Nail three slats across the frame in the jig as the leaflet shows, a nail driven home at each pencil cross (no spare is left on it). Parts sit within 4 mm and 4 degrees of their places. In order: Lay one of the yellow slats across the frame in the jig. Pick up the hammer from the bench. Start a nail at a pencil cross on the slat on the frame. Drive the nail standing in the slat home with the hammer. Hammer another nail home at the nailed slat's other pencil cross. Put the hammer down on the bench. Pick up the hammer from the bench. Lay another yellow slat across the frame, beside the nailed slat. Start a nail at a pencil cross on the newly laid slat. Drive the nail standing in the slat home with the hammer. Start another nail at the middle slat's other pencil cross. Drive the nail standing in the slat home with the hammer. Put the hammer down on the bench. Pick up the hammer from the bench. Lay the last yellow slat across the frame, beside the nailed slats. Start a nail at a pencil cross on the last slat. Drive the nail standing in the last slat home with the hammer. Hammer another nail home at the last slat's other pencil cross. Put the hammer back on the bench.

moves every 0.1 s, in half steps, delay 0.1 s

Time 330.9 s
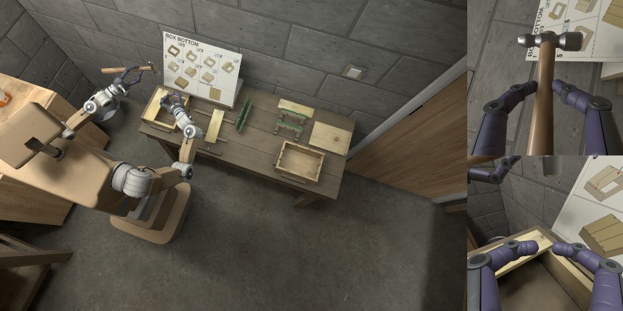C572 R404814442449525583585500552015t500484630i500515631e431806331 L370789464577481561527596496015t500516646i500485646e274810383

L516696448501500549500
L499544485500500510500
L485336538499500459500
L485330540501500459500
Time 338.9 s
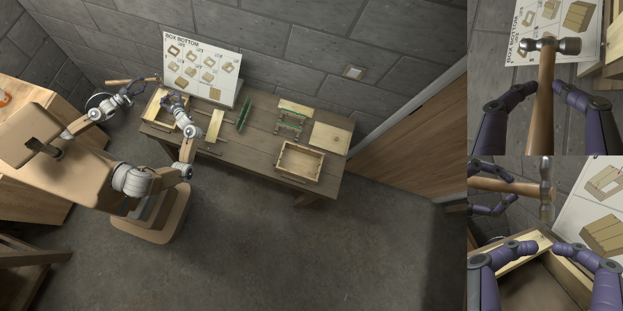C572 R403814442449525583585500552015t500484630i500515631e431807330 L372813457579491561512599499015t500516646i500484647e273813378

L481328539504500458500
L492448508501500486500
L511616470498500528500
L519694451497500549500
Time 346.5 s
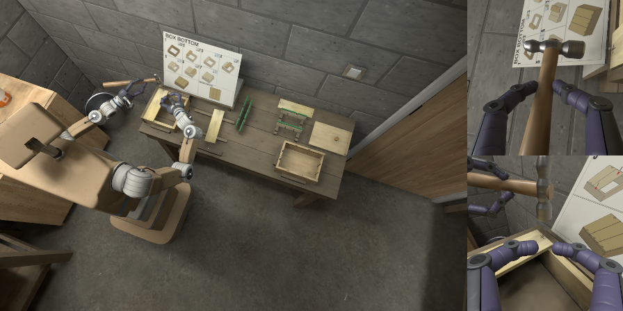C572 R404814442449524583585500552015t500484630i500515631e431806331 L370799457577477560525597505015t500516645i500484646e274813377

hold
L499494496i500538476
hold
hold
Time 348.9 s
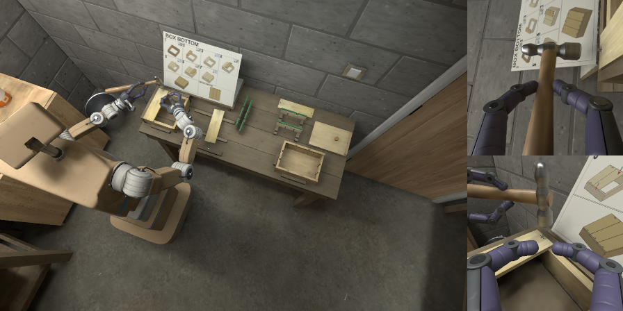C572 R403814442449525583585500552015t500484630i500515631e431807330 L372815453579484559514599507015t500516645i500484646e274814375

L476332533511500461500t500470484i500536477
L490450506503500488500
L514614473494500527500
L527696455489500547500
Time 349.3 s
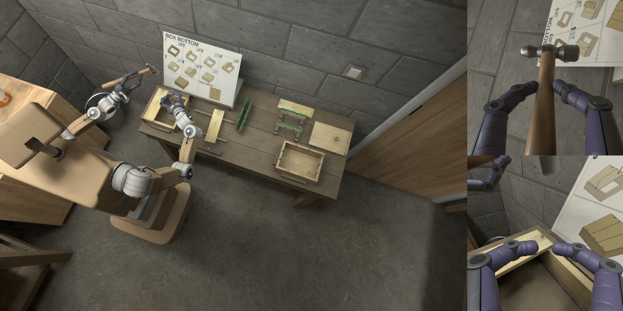C572 R404814442449525583585500552015t500484630i500515631e431806330 L369793457575468558531594511015t500517646i500485646e274813378

L503540488498500508500e498500502
L476336533509500461500
L475328535511500461500
L487426511506500483500t500473486i500539475
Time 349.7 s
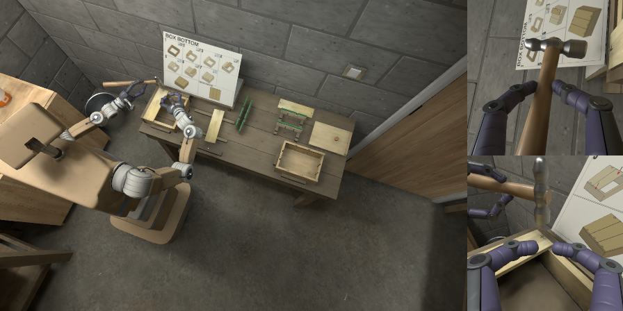C572 R404814442449525583585500552015t500484630i500515631e431807331 L370800456576473559526596510015t500516645i500484646e274813377

hold
hold
hold
L498496498500500498500
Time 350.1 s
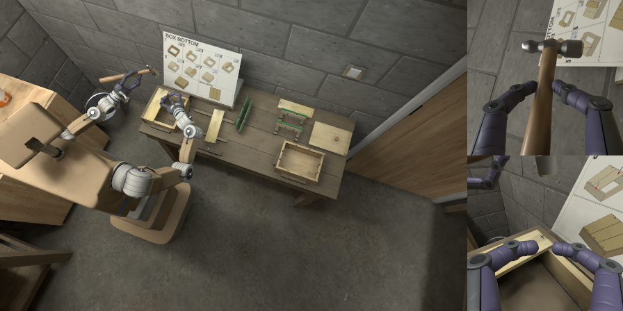C572 R404814442449525583585500552015t500484630i500515631e431807330 L369791458574467558532594512015t500516645i500484646e274812378

hold
L499494504497500497500
L500494508492502498500
hold
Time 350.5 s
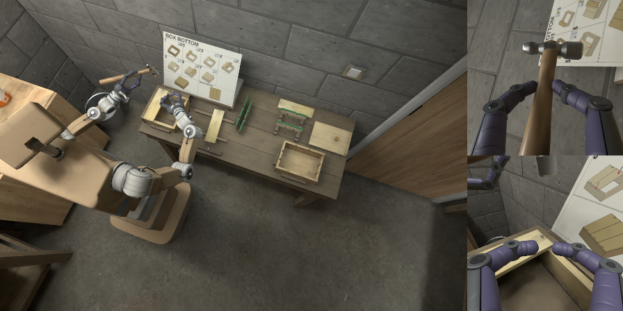C572 R404814442449525583585500552015t500484630i500515631e431807330 L369791458574467559533594511015t500516645i500484646e274812379

L501516496497500503500
L516622473493498529500
L525696454491500549500
L503542486497500512500
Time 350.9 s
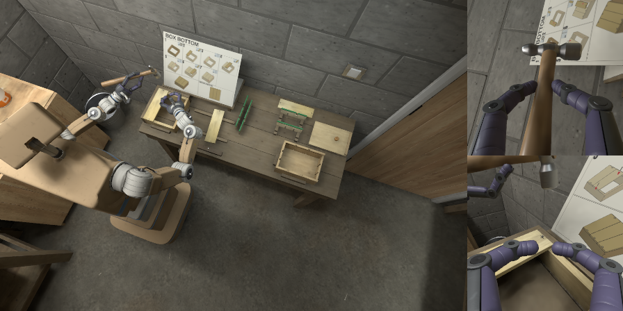C572 R404814442449525583585500552015t500484630i500515631e431807330 L371802457577477560524597507015t500516645i500484646e274813377

L478334534507500461500
L477326536509500459500t500470485i500536478
L492452506503502488500t500472486i500538476
L515616471494500527500
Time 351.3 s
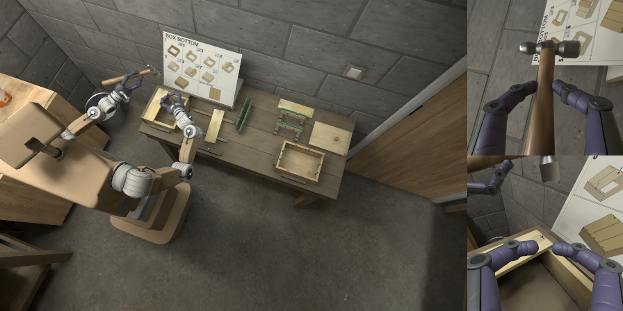C572 R404814442449525583585500552015t500484630i500515631e431806331 L369792459575470559532595508015t500517645i500485645e275812379

L525696452491500547500
L503538486500500508500
L478338532509500461500e501488531
L475328537507500461500i500536478e502484535
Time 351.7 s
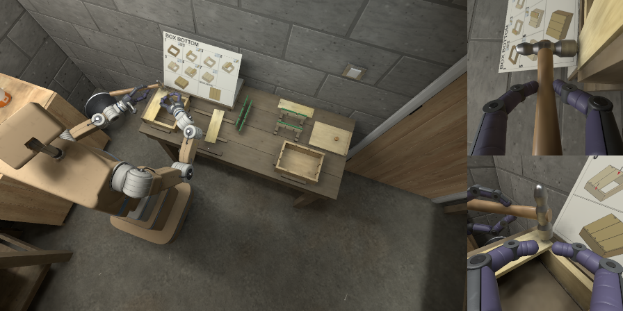C572 R404814442449525583585500552015t500484630i500515631e431807330 L372813454579484560516599505015t500518646i500486645e274814375

L490448508503500488500
L515616471494500527500
L525696452491500547500
L503536488500500508500
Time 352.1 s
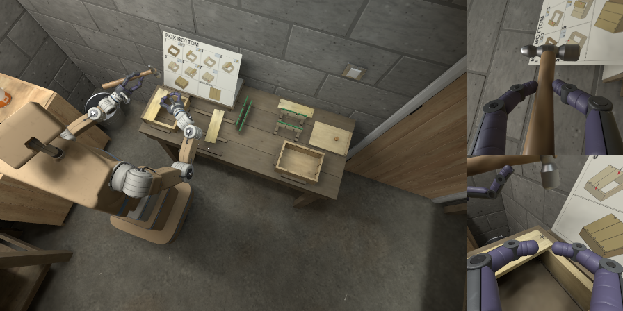C572 R404814442449525583585500552015t500484630i500515631e431806330 L371802457577478560523597506015t500517646i500485646e274813377

L478336534507500461500i500539476
L477328536507500461500
L490448508503500486500
L514618473496500528500
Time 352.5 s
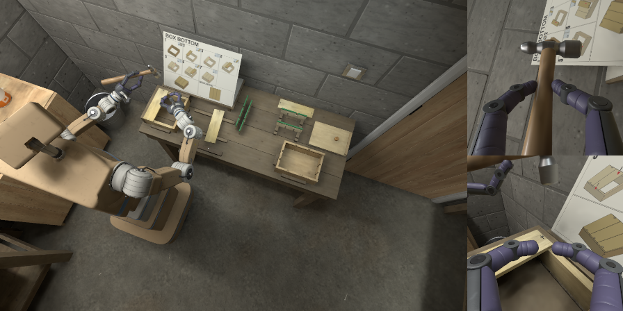C572 R404814442449525583585500552015t500484630i500515631e431806330 L369792459575470559532595508015t500516645i500484646e275812379

L525696452491500549500
L503538488498500510500
L478334534509500459500
L478332534509500461500e503486533
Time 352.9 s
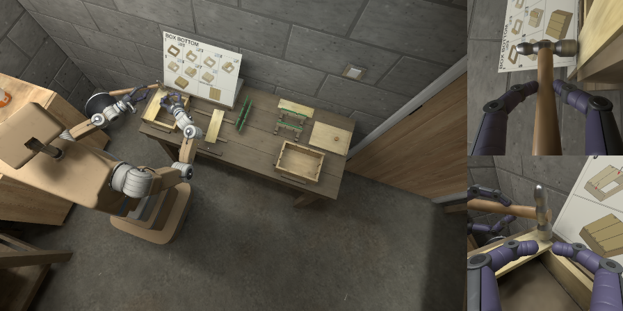C572 R404814442449525583585500552015t500484630i500515631e431806330 L372812454578484560516599505015t500517646i500485646e274813375

L492446506503502486500e498494516
L514616473494500527500
L525696454491500549500
L503538486500500510500
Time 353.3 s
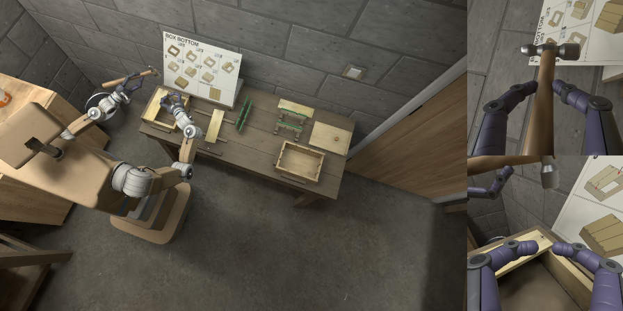C572 R403814442449525583585500552015t500484630i500515631e431807330 L372809455578483560518598505015t500517646i500485646e274813376

L478338532509500461500
L477328536507500459500t500470484i500536478
L487426513t500472485i500538475
L496488499501500494500
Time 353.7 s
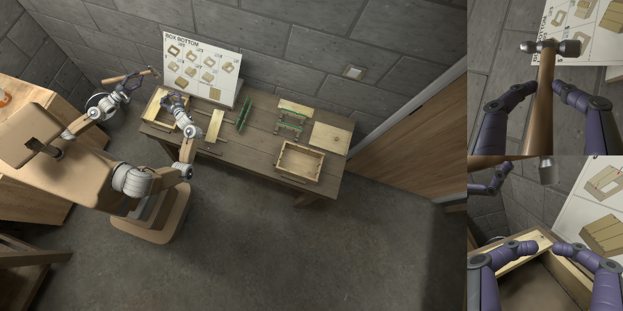C572 R404814442449525583585500552015t500484630i500515631e431806331 L370792459575470559531595508015t500516646i500485646e275812379

hold
hold
L498494498
hold
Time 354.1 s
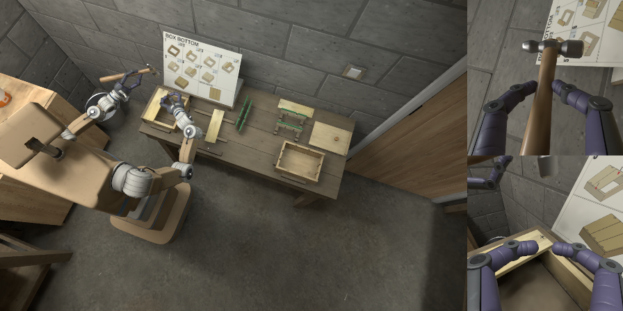C572 R404814442449525583585500552015t500484630i500515631e431807330 L369791459574469559533594508015t500516645i500484646e275812379

L498496500
L501518494497500503500
L516624473489500530500
L527698455487500548500
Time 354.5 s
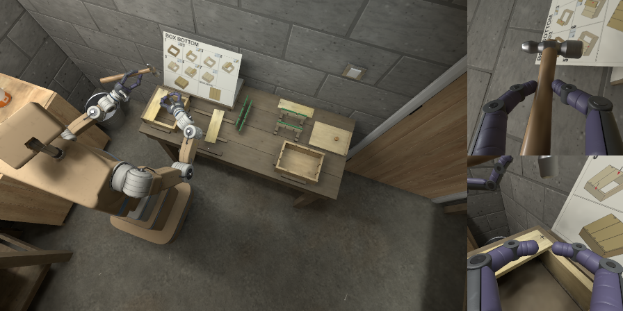C572 R404814442449525583585500552015t500484630i500515631e431807330 L369793459575470559532594507015t500516645i500484646e275812378

L503536488498500508500
L478336532509500461500e499488531
L475328535509500461500i500536478e500486535
L490444508503500486500t500472486i500538476e501494513
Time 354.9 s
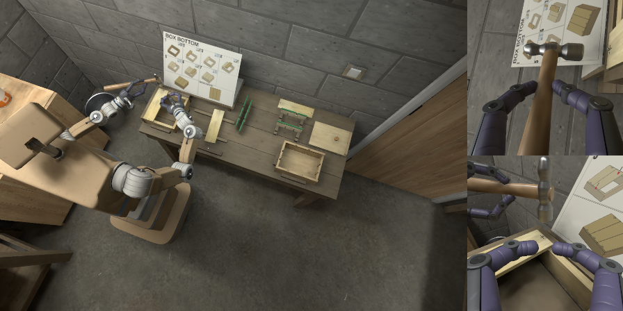C572 R404814442449524583585500552015t500484630i500515631e431807331 L371801457576476560526596505015t500516645i500484646e274813377

L514616473494500527500e498506483
L525696454491500547500
L503534488500500508500
L478338532509500461500
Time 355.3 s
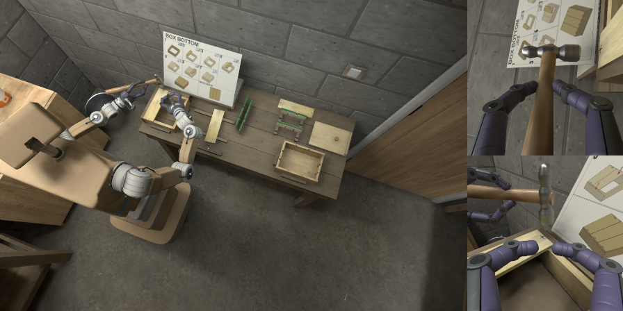C572 R404814442449525583585500552015t500484630i500515631e431807330 L372815454578487561515599502015t500516645i500484646e274813376

L476330533509502461500
L490452506503502488500
L514614474494500527500
L527696455491500547500
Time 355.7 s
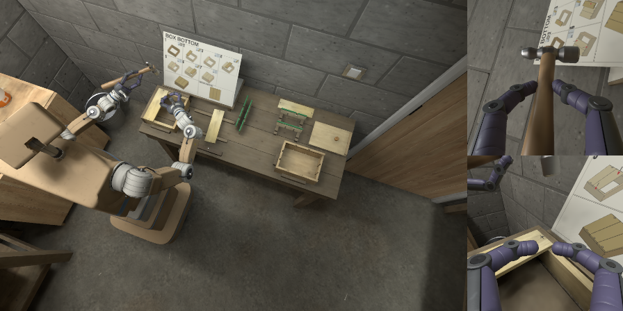C572 R404814442449525583585500552015t500484630i500515631e431806330 L369793459575471559532595506015t500516645i500484646e274812379

L503540486498500510500
L476332532509500461500
L476332533509500461500i500536478
L489430512504500482500i500539476
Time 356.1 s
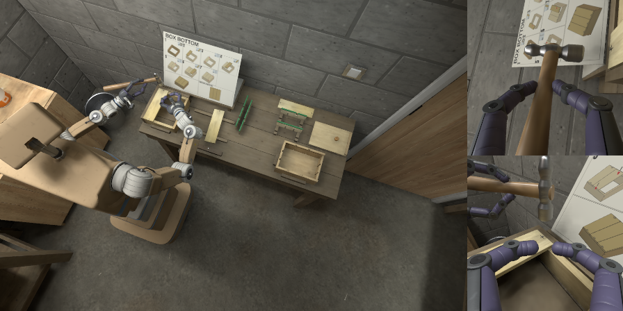C572 R404814442449524583585500552015t500484630i500515631e431806330 L370800458577476560526596505015t500516645i500484646e274813377

L498488500
L498492498
hold
hold
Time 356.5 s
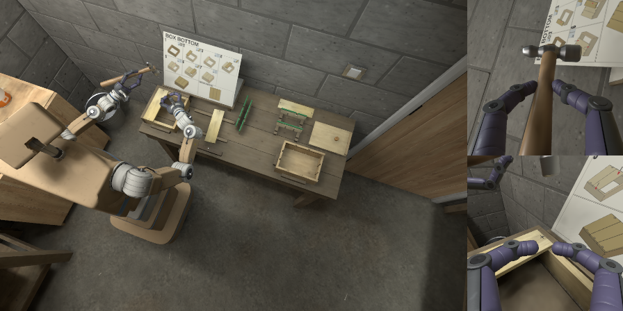C572 R404814442449525583585500552015t500484630i500515631e431806330 L369791459575470559533594506015t500516645i500484646e275812378

L499496485
L500494475502500500500
L501494480
L503516486499500506500
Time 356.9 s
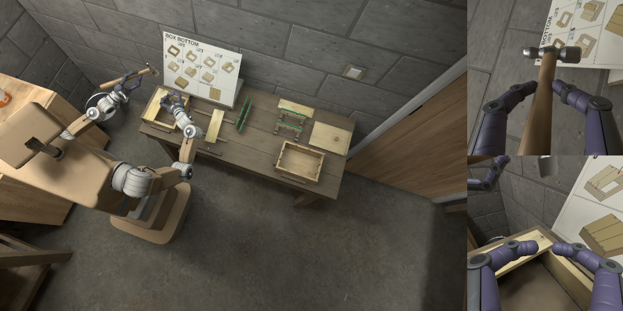C572 R404814442449525583585500552015t500484630i500515631e431806330 L369791457575470559533594507015t500516645i500484646e274813377

L521624472491500531500
L530696460485500546500e504506481
L505540489496500509500e498500500
L474334531513500462500e498490528
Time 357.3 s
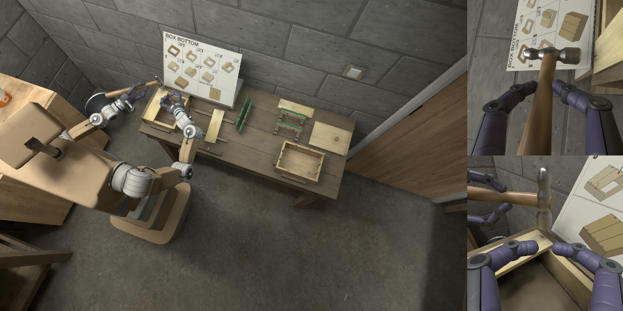C572 R404814442449525583585500552015t500484630i500515631e431806330 L373815451579489561514599501015t500515645i500483646e274814373

L472328533515500460500i500536478
L488450506505500489500i500539475
L516614473490500526500
L532694458483500545500
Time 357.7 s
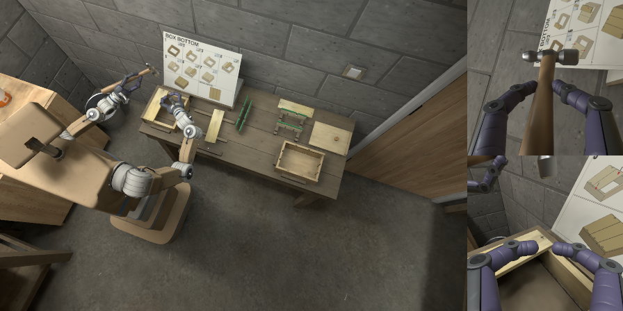C572 R404814442449525583585500552015t500484630i500515631e431806330 L369793456575472560530595506015t500516645i500484646e273813376

L507540489498500510500
L473336529513500462500
L470328532513500460500i500536478
L486432509i500539476
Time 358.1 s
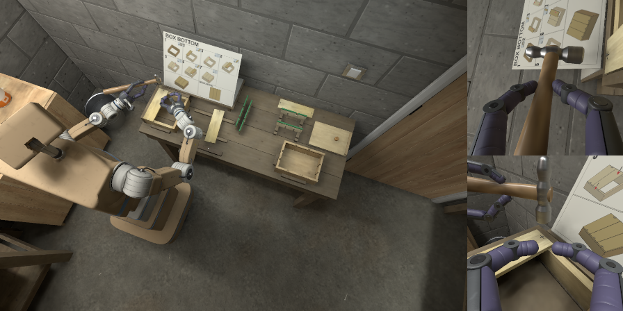C572 R404814442449524583585500552015t500484630i500515631e431806331 L371799454576477560526597505015t500516645i500484646e274814375

hold
L498494498502500498500
hold
hold
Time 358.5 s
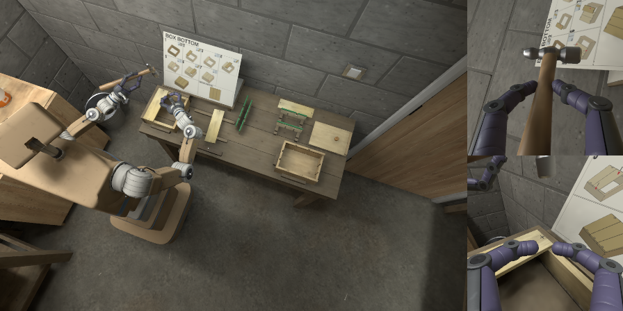C572 R404814442449525583585500552015t500484630i500515631e431806330 L369791456575471559532595507015t500516645i500484646e274813376

R513494487494512499500 L482498496499498504500
R530492476486526497500 L465498492498494510500
R536490469484534496500 L456496488497494514500
R537488472484534496500 L456496488497494514500
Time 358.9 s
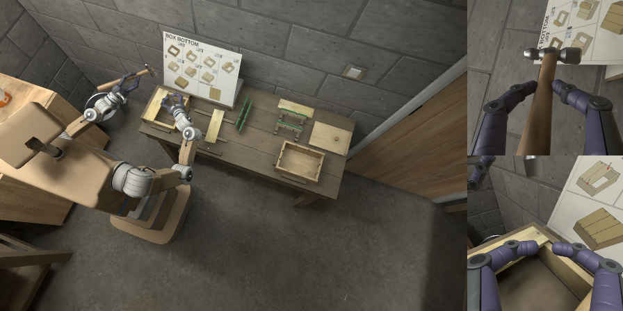C572 R407814440457529586590501544015t500484630i500515631e431808327 L366792455575474561528596507015t500516645i500484646e270814375

R537490474484534498500 L457498490495494511500
R537492474484534498500 L459498493497494512500
R535490471484534496500 L459498491497494512500
R535490473484532496500 L460496489497494512500
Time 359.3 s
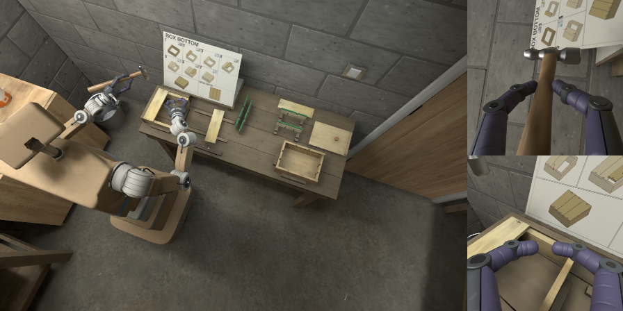C572 R416813434481540589598504520015t500484630i500515631e428811321 L356792453574485565517598504015t500516645i500484646e261814372

R537490474484532496500 L459498491497492514500e464494498
R537490474482532496500 L461498491497492512500e466492498
R537490474482534496500 L459498491497494512500e466492494
R534490475484532496500 L461496491497494512500
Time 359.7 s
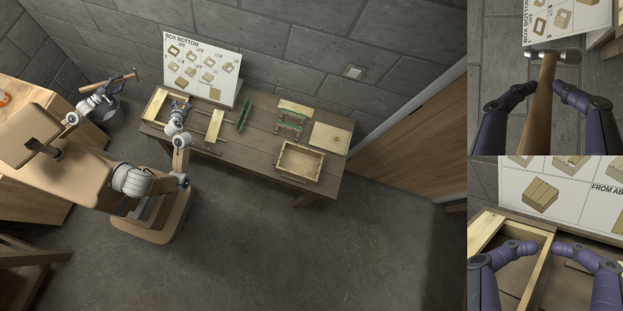C572 R425811428503551586600502495015t500484630i500515631e426812321 L347793452572494569506600502015t500516645i500484646e253813370

R521492482490520498500 L477496493
L493496496
R502498498
hold
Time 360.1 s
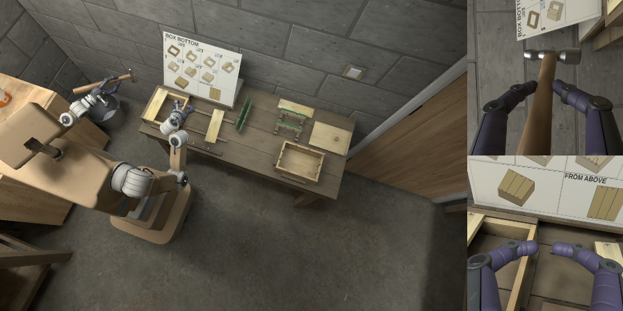C572 R430811425516557580598500480015t500484630i500515631e425812324 L342794451570500571500600500015t500516645i500484646e249812369

L500494498500500500500
hold
hold
hold
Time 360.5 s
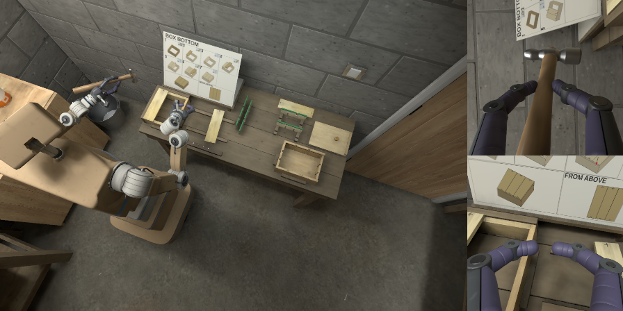C572 R430811425516557580598500480015t500484630i500515631e425811323 L342793451570500571500600500015t500516645i500484646e249812369

hold
hold
R502498498
hold
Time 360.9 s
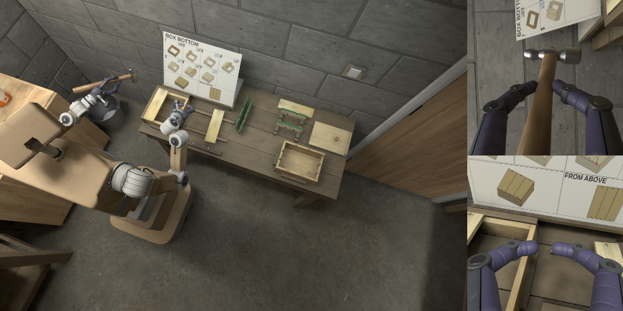C572 R430811425516557580598500480015t500484630i500515631e425811323 L342793451570500571500600500015t500516645i500484646e249812369

hold
hold
Rt500498502i500502502
Rt500487510i500513510
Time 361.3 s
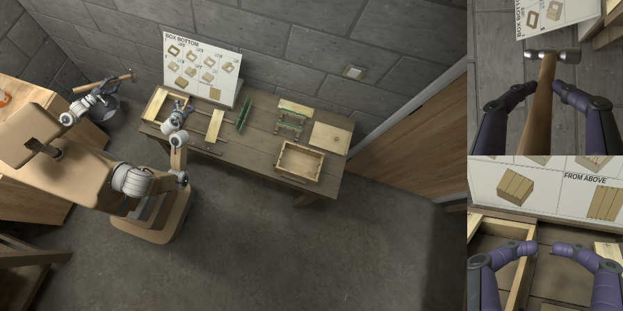C572 R430811425516557580598500480015t500484630i500515631e426811323 L342793451570500571500600500015t500516645i500484646e249812369

Rt500466517i500533517
Rt500455515i500545515
Rt500456506i500542507
Ri500528500
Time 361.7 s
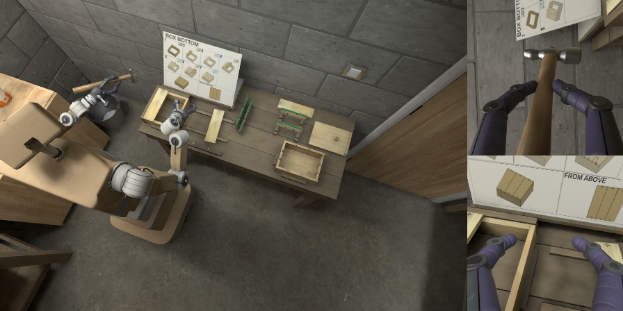C572 R430811425516557580598500480089t500446649i500551649e426811323 L342793451570500571500600500015t500516645i500484646e249812369

Rt500486497i500516497
Ri500508498
hold
R500496498 L500494498
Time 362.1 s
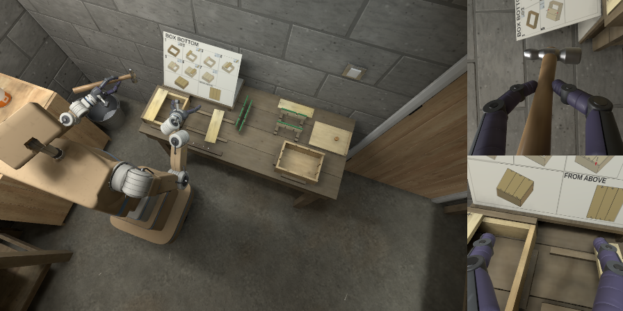C572 R430811425516557580598500480126t500426646i500573647e426811323 L342793451570500571500600500015t500516645i500484646e249812369

R500484498e469498501 L500484498e506490499
R500468498e441488499 L500468498e510476494
R498454498e434474499 L498452498e510464494
R501444496e443464505 L499446496e511462496
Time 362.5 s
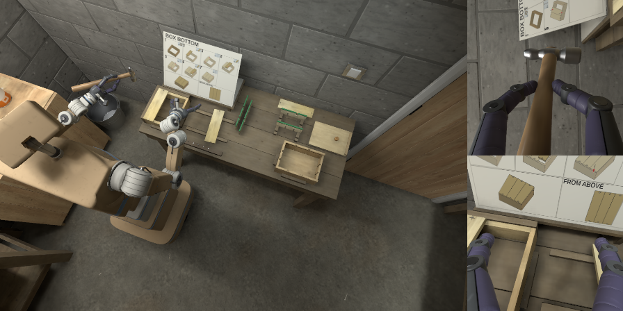C572 R430807425516557580598500481126t500426646i500574646e418811324 L342789451570500571500600500015t500516645i500484646e249809369

R501446496e462460506 L498446498e511462498
R503452497e477460501 L500450498e509462498
R503462497e486462497 L500460498e507464495
R501474496e485464493 L500472498e509466490
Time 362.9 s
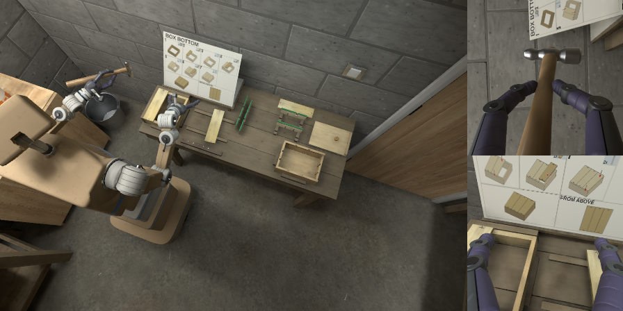C572 R430796425516557580598500480126t500426646i500574646e407802325 L342779451570500571500600500015t500516645i500484646e251801368

Re487482495 Le508484492
hold
hold
R502494498
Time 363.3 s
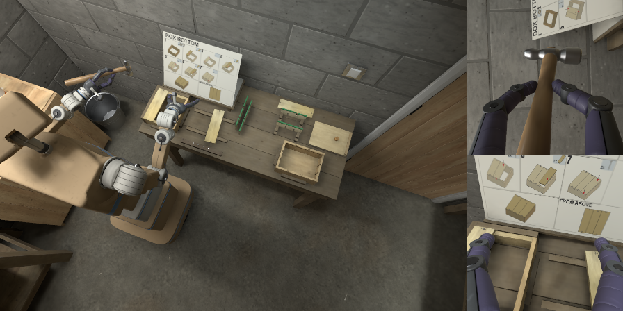C572 R430795425516557580598500480126t500426646i500574646e403798324 L342777451570500571500600500015t500516645i500484646e252797366

hold
B500499500
B500496500
B499492500
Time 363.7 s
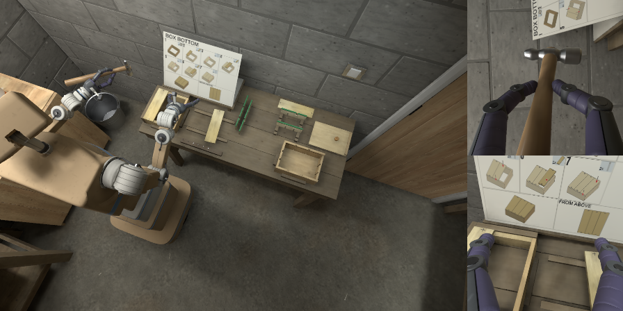C572 R430794425516557580598499480126t500426646i500574646e404798324 L342777451570500571500600500015t500516645i500484646e252797366

B498487500
B498482500
B498477500
B497473500
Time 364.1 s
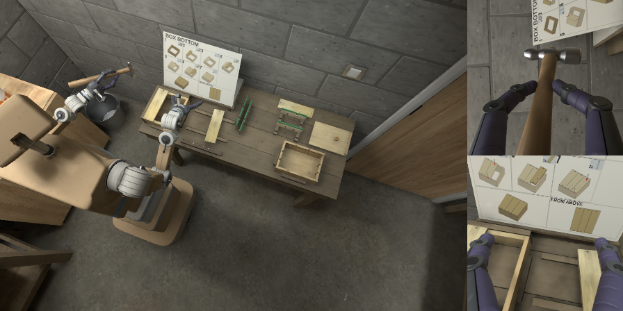C572 R436794422517557580598499480126t500426646i500574646e408798321 L348777448570500571500600500015t500516645i500484646e257797364

B497468500
Lt500472486i500539475 B497464499
B496459499
B495456500
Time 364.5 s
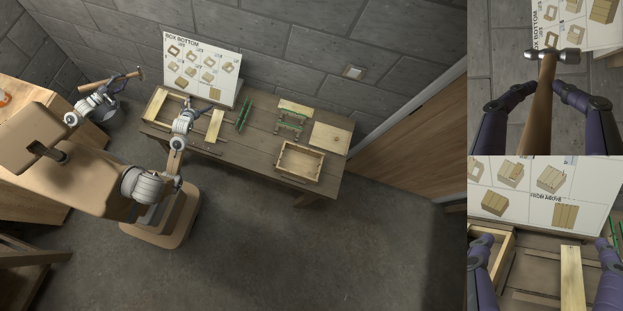C572 R450794416517557580598499480126t500426646i500574646e421798315 L362777442570500571500600500015t500516645i500484646e270797358

B495452500
B495449500
B495446500
B494442500
